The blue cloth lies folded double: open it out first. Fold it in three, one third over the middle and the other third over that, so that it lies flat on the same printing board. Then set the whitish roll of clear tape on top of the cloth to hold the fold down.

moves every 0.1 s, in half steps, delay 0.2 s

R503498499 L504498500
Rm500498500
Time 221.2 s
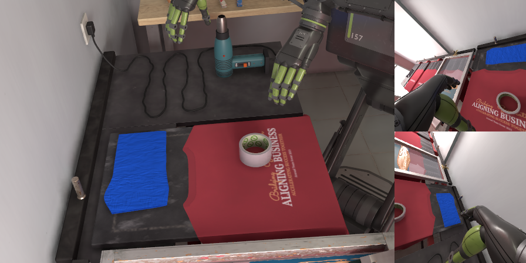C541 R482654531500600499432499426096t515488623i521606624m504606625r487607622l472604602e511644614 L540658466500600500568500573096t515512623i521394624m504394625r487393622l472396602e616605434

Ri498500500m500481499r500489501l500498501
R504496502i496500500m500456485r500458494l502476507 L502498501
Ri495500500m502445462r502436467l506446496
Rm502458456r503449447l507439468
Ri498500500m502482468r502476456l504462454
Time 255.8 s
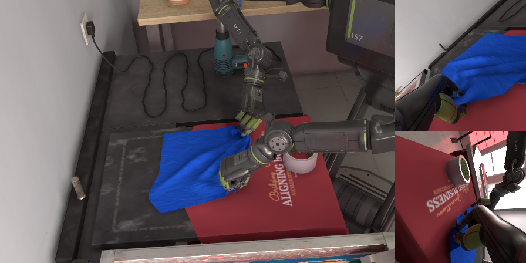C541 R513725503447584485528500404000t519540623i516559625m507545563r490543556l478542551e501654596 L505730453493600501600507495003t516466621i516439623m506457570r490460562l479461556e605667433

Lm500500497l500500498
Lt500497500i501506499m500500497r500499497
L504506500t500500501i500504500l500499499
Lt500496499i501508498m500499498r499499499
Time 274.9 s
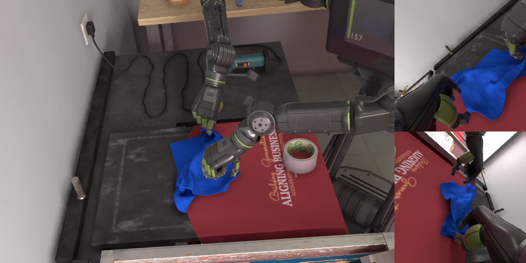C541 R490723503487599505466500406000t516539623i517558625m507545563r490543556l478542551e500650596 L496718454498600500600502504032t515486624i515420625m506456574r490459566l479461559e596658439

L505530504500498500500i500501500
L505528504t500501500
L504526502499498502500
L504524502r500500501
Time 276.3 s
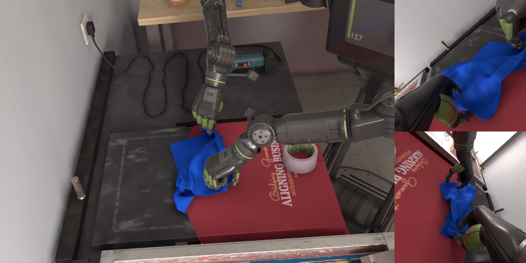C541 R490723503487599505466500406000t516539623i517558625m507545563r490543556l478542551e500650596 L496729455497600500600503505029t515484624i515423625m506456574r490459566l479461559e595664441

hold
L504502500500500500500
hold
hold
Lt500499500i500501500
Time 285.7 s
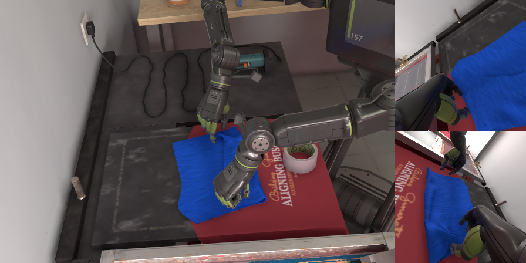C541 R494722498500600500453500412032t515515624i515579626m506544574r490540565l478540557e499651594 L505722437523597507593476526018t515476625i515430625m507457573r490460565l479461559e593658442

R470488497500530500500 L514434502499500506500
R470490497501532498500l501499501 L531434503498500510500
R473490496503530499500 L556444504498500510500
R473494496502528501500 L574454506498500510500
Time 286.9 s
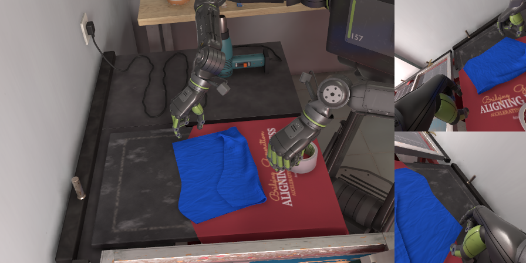C541 R473718497504600501410504457032t515514624i515579626m506544574r490540566l479539560e496651583 L538695438504600501596496528018t515476625i515430625m507457574r490460566l478461559e632642415

R481506498500520500500e497504479 L530492503
Re499500493 L511496501
L504498502500500500500
hold
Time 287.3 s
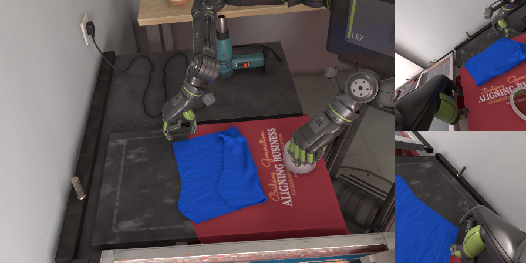C541 R468721496505600500403505476032t515514624i515579626m506544574r490540566l479539560e495651577 L549693438500600500596500527018t515476625i515430625m507457574r490460566l478461559e643642413

R504498502t500504500i500496500
R516496503500490500500i500494500
R532494506500476500500t501506500i501494499m500500499r500500499l500500499
R541494508499470502500t500504500i500494500m501500500r499500500l500501500
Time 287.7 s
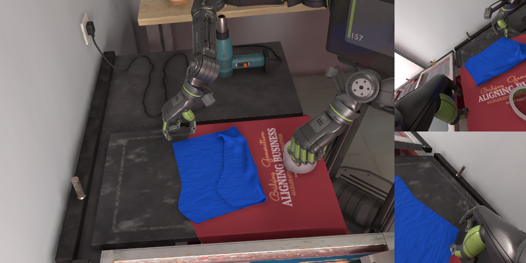C541 R468721496504600500403504476031t515515624i515579626m506544574r490540566l479539560e495651577 L549693439500600500596500527018t515476625i515430625m507457574r490460566l478461559e643642413

R542494508499468502500t500504500i500495500r500500501l500501500
R542494508500468500500t500503500m500500501r500500501l500500501
R542496508500468500500t500504500i500497500
R541498508497470501500t500504500i500498500
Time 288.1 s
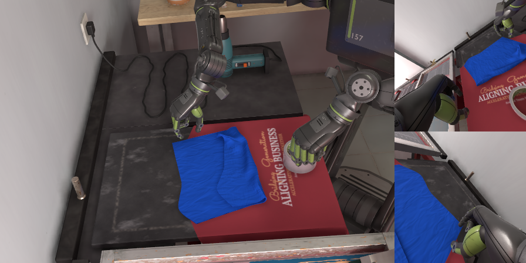C541 R475720498503600501410503457022t515520624i515572626m507543574r490540566l479540559e496651583 L549693439500600500596500527018t515476625i515430625m507457574r490460566l478461559e643642413

R541498508497470501500i500495499m500500499r500500499l500500499 L503498499
R542498508500468500500t500501500i500499500m500501500
R541498506500468500500t500503499i500496499m500500499
R541500506497470501500t500501500i500501500m500500501
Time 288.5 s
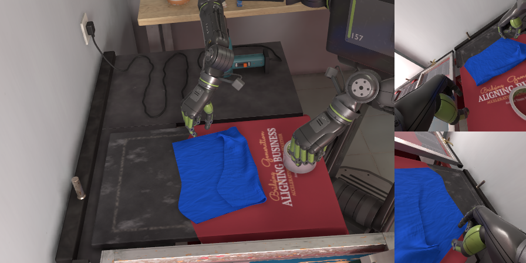C541 R485720500502600501425502434015t515525624i515567625m506543574r490540566l479539560e498651591 L549693438500600500596500527018t515476625i515430625m507457574r490460566l478461559e643642413

R541502508497470501500l500500501
R541502508499470502500
R541504508500470500500t500499500
R526502505500480500500
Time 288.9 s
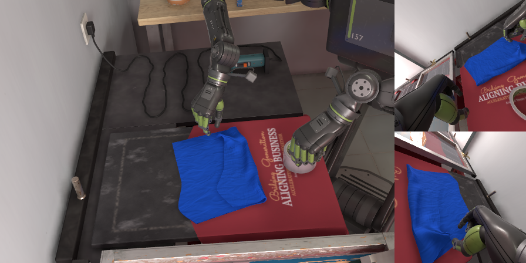C541 R493721501500600501442501418014t515526624i515568625m506543575r490540566l478539559e500650596 L549693438500600500596500527018t515476625i515430625m507457574r490460566l478461559e643642413

hold
hold
R502498501
hold
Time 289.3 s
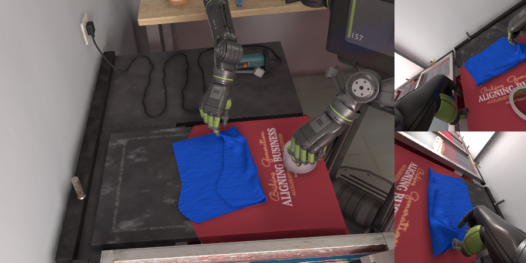C541 R497721502500600501452501412015t515525624i515568625m506543575r490540566l478539560e501650597 L549693438500600500596500527018t515476625i515430625m507457574r490460566l478461559e643642413

R503504497498498499500
R503518488497494501500
R502528486497494501500e492506479
R503530488e492504483
R503522495
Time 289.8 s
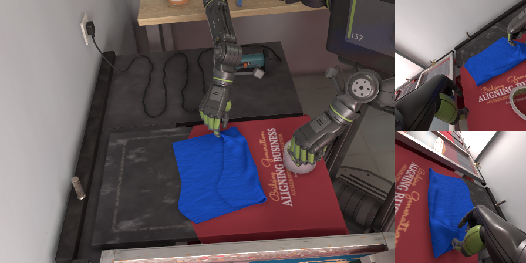C541 R498724500500600500455500411015t515525624i515568625m506543575r490540566l478539560e500651595 L549693438500600500596500527018t515476625i515430625m507457574r490460566l478461559e643642413

R504510500
hold
Rt500503500i499498500
R502502501t501504500i500497500
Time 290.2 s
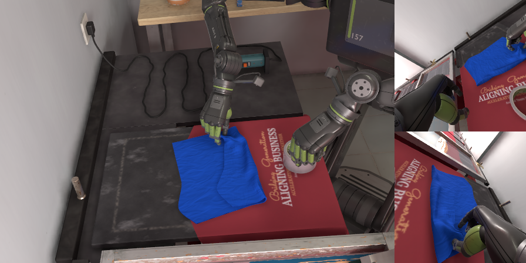C541 R498728499500600499455499411015t515525624i515568625m506543575r490540566l478539560e499652593 L549692438500600500596500527018t515476625i515430625m507457574r490460566l478461559e643642413

Ri500496500
Rt500504500i500496500
Rt500505500i500496500
Ri500496500
Rt501501500i501496500
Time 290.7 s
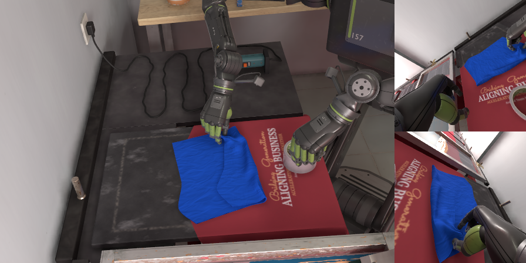C541 R498728499500600499455499410012t514526624i515564625m506543575r490540566l478539560e499652593 L549692438500600500596500527018t515476625i515430625m507457574r490460566l478461559e643642413

Ri501496500
Ri501496500
Ri500496500
Ri500496500 L502498501
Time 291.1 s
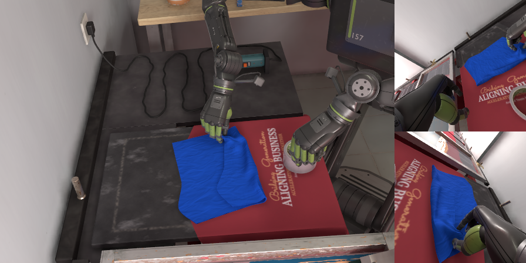C541 R498728499500600499455499410010t514526625i516558625m506543575r490540566l478539560e499652593 L549693438500600500596500527018t515476625i515430625m507457574r490460566l478461559e643642413

Ri500496500
Ri501495500
Ri501495500
Ri501495499
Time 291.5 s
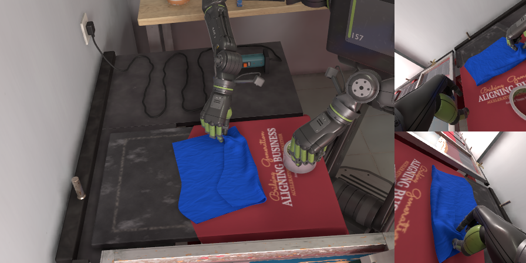C541 R498728499500600499455499410008t514526625i516554626m506543575r490540566l478539560e499652593 L549693438500600500596500527018t515476625i515430625m507457574r490460566l478461559e643642413

Ri501495499
Rt501506499i500498499m500500499l501500499
Rt501510498i500494498m500500498r500500499l501500498
Rt501515497i501491497m500500497r500500497l501500497
Ri502490496m500500497
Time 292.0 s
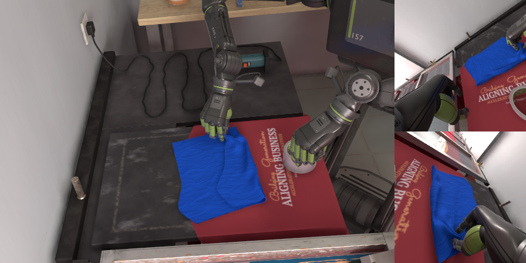C541 R498728499500600499455499410005t514526625i517549625m506543574r490540565l479539559e499652593 L549693438500600500596500527018t515476625i515430625m507457574r490460566l478461559e643642413

Rt502515497i502490496m500500497r500500497l501500497
R497498501t502515497i502490496m500500497r500500497
R494492499m500500497l500500498
R487488499t501515496i501488495m500500497r500500497l500500498
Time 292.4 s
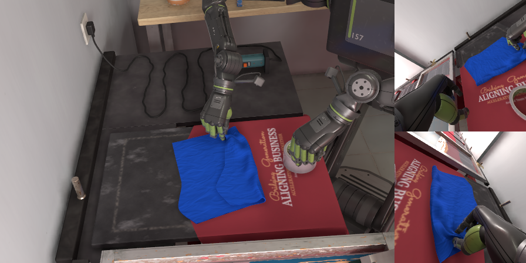C541 R498728499500600499455499410002t515529625i518548625m506544570r490540562l479539556e499652593 L549693438500600500596500527018t515476625i515430625m507457574r490460566l478461559e643642413

R478486499t501516496m500500497l500500498
R476490500m500500497r500501497l500501498
R474498499m500500497l500501498
R477506498m500500497
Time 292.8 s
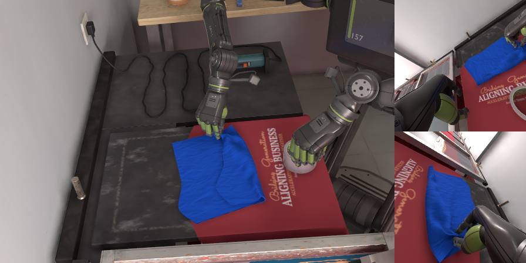C541 R494726499500600499455499411001t514529625i517548625m506544567r490540559l479539554e499651593 L549693438500600500596500527018t515476625i515430625m507457574r490460566l478461559e643642413

R479510497m500501498r499501499l500501499
R488508501i502487495l500501499
R497502501m500501499r500501499
Rr500501499l500501499
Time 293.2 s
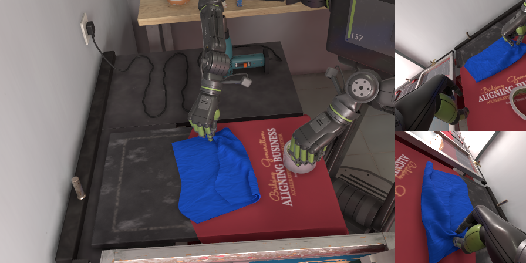C541 R488728498500600499455499410001t515530625i519548625m506544563r490541557l478541552e499651593 L549693438500600500596500527018t515476625i515430625m507457574r490460566l478461559e643642413

hold
Ri496489495r500502499
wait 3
R506500501t501516496
R509498500
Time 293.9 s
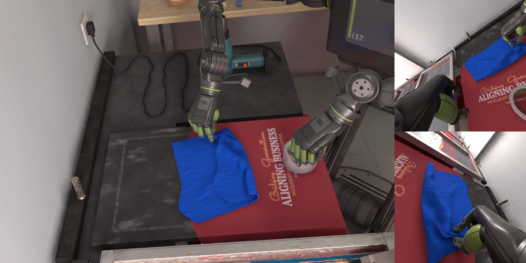C541 R488728498500600499455499411001t515530625i522547624m506545563r490543556l478542551e499651592 L549693438500600500596500527018t515476625i515430625m507457574r490460566l478461559e643642413

R513498500
R514500498
R512502499t503507498i496497499m500500503r500499502l500499501
Rt503493500i495513502m500499506r500498505l501498505
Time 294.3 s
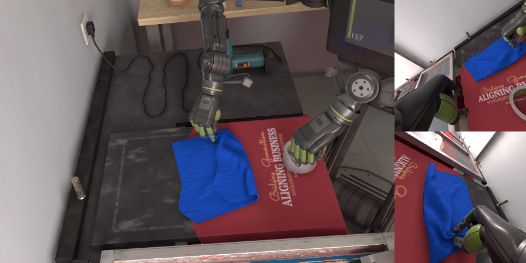C541 R490728498500600499455499411000t512532625i522547624m506545563r490543556l478542551e499652592 L549693438500600500596500527018t515476625i515430625m507457574r490460566l478461559e643642413

Rt503484500i494529502m500497509r500496507l501497506
Rt504482500i495532501m500499508r500498508l501498507
Rt503482500i497526498m500500506
Rt502487499i498514497m500500502l500500502
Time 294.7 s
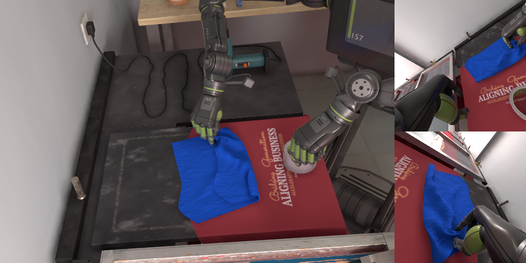C541 R491728498500600499455499411019t514521624i516569627m506542571r490540563l479539557e499652592 L549693438500600500596500527018t515476625i515430625m507457574r490460566l478461559e643642413

Rt502490499i500503499m500501501l500500501
Ri500498500
hold
Rt500498500
